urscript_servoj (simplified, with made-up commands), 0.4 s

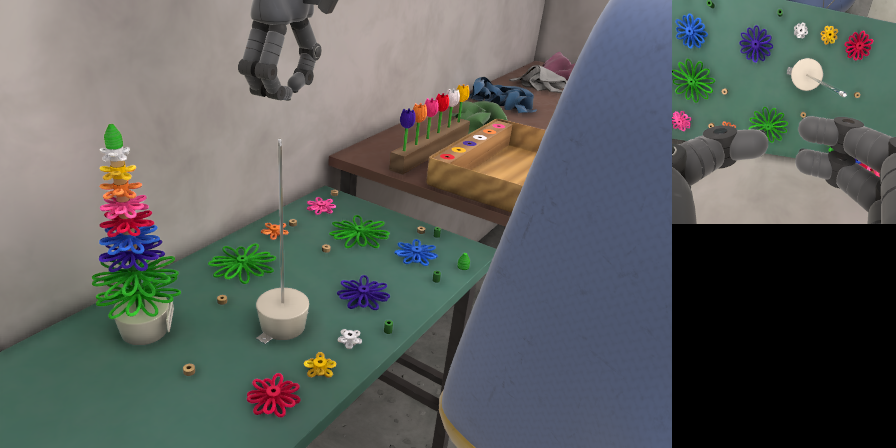R joints 134 16 -112 113 -66 35 76, 626 40 399, -1 -1 -100, -33 94 0, 23, tips 0 -25 158, 15 21 159, -15 21 159. Torso joints 591. Camera -119 553 674, 67 -56 -49, -63 -78 3
servoj([2.3302, 0.2851, -1.9499, 1.9666, -1.1569, 0.6177, 1.3272])
rq_move(216)
set_thumb([0.000, -0.025, 0.158])
set_index([0.015, 0.021, 0.159])
set_middle([-0.015, 0.021, 0.159])
set_torso([0.591])

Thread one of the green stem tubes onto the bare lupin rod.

servoj([2.3175, 0.2295, -1.8968, 1.9987, -1.1350, 0.6058, 1.4380])
rq_move(217)
set_thumb([0.000, -0.023, 0.158])
set_index([0.015, 0.022, 0.160])
set_middle([-0.015, 0.022, 0.160])
